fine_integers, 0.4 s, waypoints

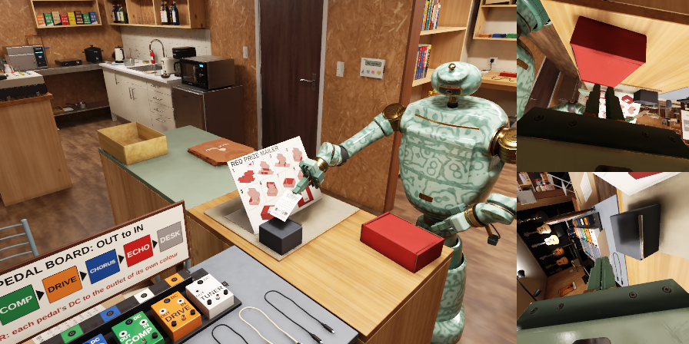R 720 -192 198, 88 10 -47, -47 -4 -88, 0. L 477 216 157, -2 -74 -67, 100 -2 -1, 12. Base. Camera 1517 671 814, -54 -74 -42, -80 60 -2
71970,-19150,19848,-16152,14665,-8678,23,47715,21552,15723,17483,17130,-7843,1156,0,0,0

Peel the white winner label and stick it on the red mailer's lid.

70432,-17338,20430,-16968,13177,-7768,0,47758,21534,15704,17483,17134,-7846,1156,2,5,2
